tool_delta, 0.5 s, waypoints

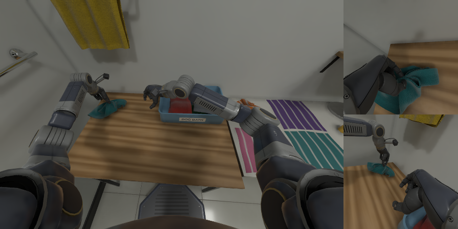R -120 428 410, -43 90 -6, -57 -22 79, 27, tips 15 18 124, 15 76 125, 6 44 74, -10 40 66, -21 39 59. L -423 554 541, 24 96 -12, 51 -24 -83, 2, tips 16 -34 123, 16 -59 123, 6 -43 72, -10 -40 64, -21 -39 58. Base. Head 0 52. Camera 615, 0 79 61, 100 0 0

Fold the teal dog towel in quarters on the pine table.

R501499499500500500501t500500500i500500500m500500500r500501499l501500499 L500502500500500500498t500493498i501507498m500500494r500500495l500499495 B500500500 E501500
